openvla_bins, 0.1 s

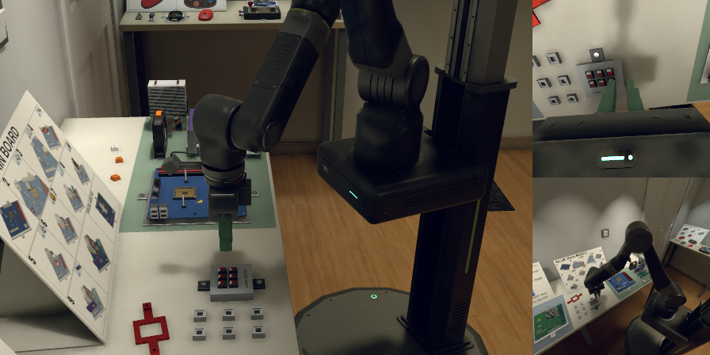R -70 108 1151, 0 88 47, -1 -47 88, 15. Base. Camera 705, 0 -88 -47

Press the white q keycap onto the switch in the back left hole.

116 116 143 128 139 133 60 128 128 128
